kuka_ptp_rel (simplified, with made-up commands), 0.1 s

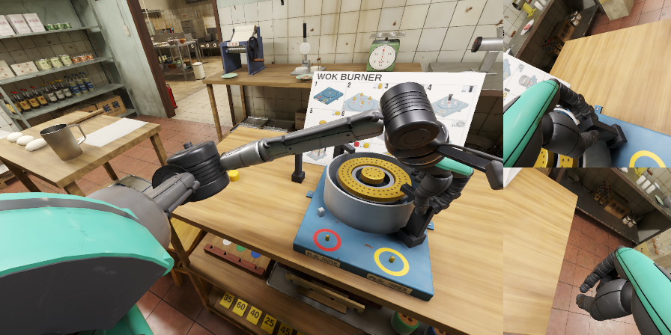R joints 112 72 -92 109 75 -70 41, 548 -297 179, -1 0 -100, 100 0 -1, 0, tips 15 38 124, 16 55 126, 6 44 74, -10 40 66, -21 39 60. L joints 76 37 -60 111 54 -80 36, 528 39 132, 3 0 -100, -88 48 -3, 8, tips 15 -33 124, 24 -55 126, 7 -56 125, -10 -43 56, -22 -42 51. Torso joints 221. Base. Head 43 30. Camera 134 62 447, 55 60 -58, 68 -73 -10

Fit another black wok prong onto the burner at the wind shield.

R: PTP_REL {A1 -0.02, A2 -0.06, A3 -0.01, A4 -0.09, A5 0.01, A6 0.02, A7 -0.03}
L: PTP_REL {A1 -0.09, A2 -0.03, A3 -0.06, A4 -0.13, A5 -0.08, A6 0.13, A7 -0.07}
L: GRIP(0.0)
